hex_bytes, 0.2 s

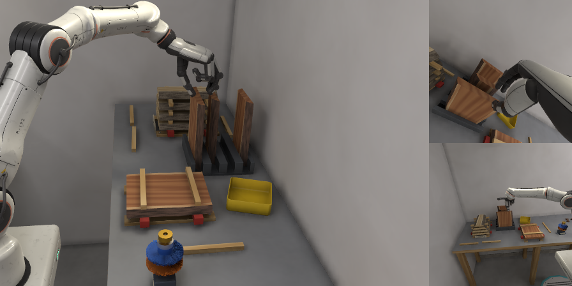R -11 455 1322, 21 98 4, 96 -22 18, 36, tips 21 38 177, 33 95 178, 9 95 178, -14 57 93, -30 55 85. Base. Camera 741, 3 44 90, 100 -8 0

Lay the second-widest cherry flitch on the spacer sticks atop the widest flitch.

8397BC8B88028007E3C8280B8297F38007E67F38007E67F4800800800800800800800800800
